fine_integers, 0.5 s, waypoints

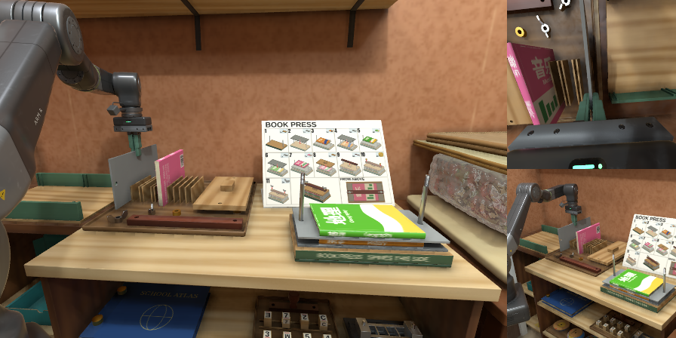R 598 472 960, 0 0 -100, -45 89 0, 4. Base. Camera 73 -326 1118, 83 51 -24, 52 -85 0
59790,47248,95991,7322,-30502,31,441,0,0,0

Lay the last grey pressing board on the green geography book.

60130,44936,106366,6798,-30652,-831,0,6,2,-1
